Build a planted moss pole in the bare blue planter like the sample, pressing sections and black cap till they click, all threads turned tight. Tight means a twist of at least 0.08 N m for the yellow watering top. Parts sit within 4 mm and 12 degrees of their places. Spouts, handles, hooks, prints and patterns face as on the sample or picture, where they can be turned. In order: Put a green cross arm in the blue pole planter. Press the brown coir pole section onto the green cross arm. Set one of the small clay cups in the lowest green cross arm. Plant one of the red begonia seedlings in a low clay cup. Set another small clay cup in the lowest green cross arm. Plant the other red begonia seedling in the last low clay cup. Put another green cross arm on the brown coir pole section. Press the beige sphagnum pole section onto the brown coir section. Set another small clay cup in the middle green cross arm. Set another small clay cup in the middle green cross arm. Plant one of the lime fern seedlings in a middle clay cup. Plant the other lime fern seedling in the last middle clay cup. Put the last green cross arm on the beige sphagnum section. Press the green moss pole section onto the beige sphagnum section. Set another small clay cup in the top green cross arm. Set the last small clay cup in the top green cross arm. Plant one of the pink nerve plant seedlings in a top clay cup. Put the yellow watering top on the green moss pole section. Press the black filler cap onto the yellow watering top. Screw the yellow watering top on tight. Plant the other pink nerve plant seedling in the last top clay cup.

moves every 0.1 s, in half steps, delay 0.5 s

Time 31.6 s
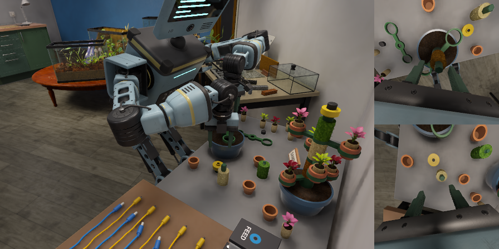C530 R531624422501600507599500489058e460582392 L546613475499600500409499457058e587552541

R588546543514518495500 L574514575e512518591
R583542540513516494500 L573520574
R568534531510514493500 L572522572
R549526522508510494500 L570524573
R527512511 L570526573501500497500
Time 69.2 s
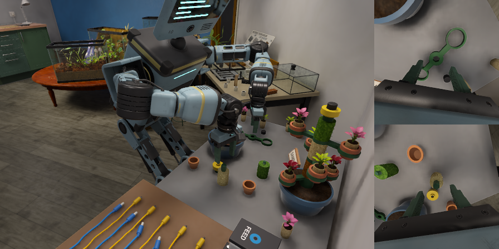C530 R534637421500600500419500441063e465563394 L585653501500600500510500599064e598573573

L500542500
L500530500
L500516500
hold
hold
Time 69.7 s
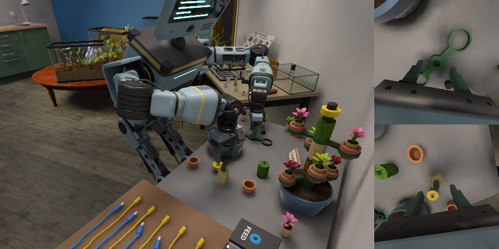C530 R534637421500600500419500441063e465563394 L585661501499600500510500599064e598577572

L500498500500500500472
hold
hold
hold
hold
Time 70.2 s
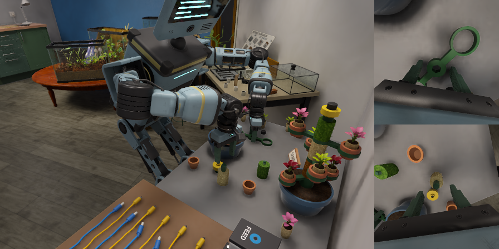C530 R534637421500600500419500441063e465563394 L584667501499600500510500599064e598581571

hold
L502474499500498500496
L502444499e500466507
L500420500e500452510
L498408501500498500500
L500402500
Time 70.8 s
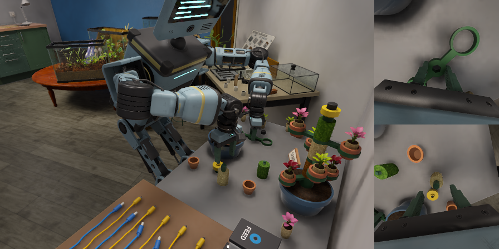C530 R534637421500600500419500441063e465563394 L584667501499600500510500599039e598581571

L499400498502498499500
L495402496502498499500
L490402492500496500500e492450503
L479406488e490448492
L465410481500498500500
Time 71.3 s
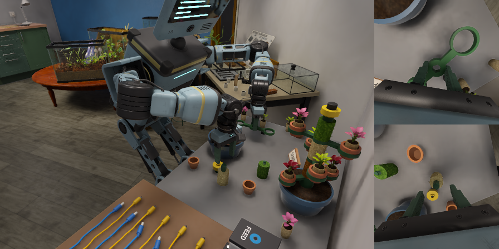C530 R534637421500600500419500441063e465563394 L584648501499600499508501600039e598572573

L448424470502498499500
L435436462502496499500
L427450458
L423460456500498500500e478462437
L420472455498498501500e476468434
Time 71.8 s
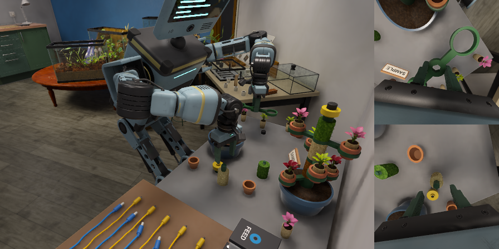C530 R534637421500600500419500441063e465563394 L582624499500600499506501600039e596559575

L423482456498496501500e475474435
L436492464
L456498475
L476500487
hold
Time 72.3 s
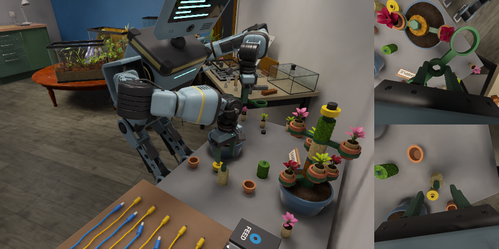C530 R534637421500600500419500441063e465563394 L564608490501600500504500600039e592549561

hold
hold
hold
R499522503 L487504482
R501548504501502502500 L475508464501500502500
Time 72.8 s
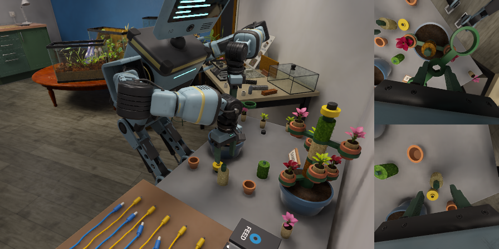C530 R534637421500600500419500441063e465563394 L549605481500600500502500600039e587545549

R501570502 L475516464
R500580500e516532501 L485520474498500501500
R500576500 L494520487
R501562502 L499520498
R500548500 L498520501
R499532498 L500516500
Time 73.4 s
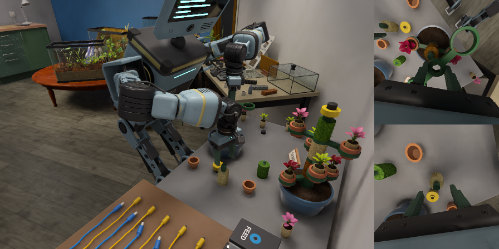C530 R534640422500600500419500442063e466565394 L548606479500600500502500600039e585545544

R500516500 L500508500
hold
hold
R500500500502500499465
hold
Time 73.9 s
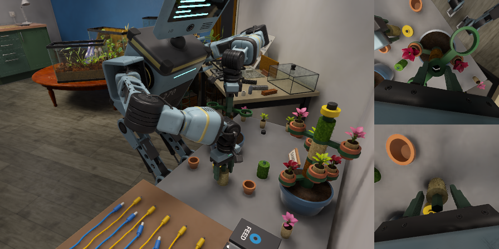C530 R534660422499600501418499442063e470574395 L545611474499600499502501600039e585548540

R500500500500500500500
hold
hold
hold
L500512500
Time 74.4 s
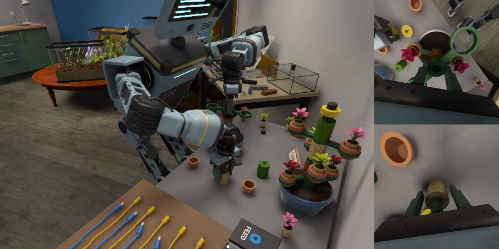C530 R534662422499600501418500442060e470575395 L545613474499600499502501600039e585548540

L500524500
L500528500
L500524500
L500516500
L500506500500500500519
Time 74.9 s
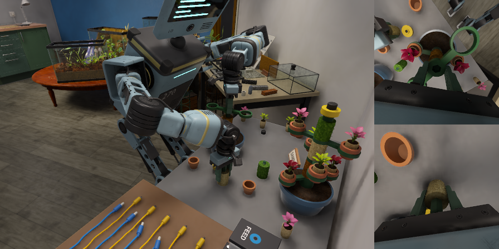C530 R534662422499600501418500442043e470575395 L545613474499600499502501600039e585548540

L500502500
hold
hold
hold
hold
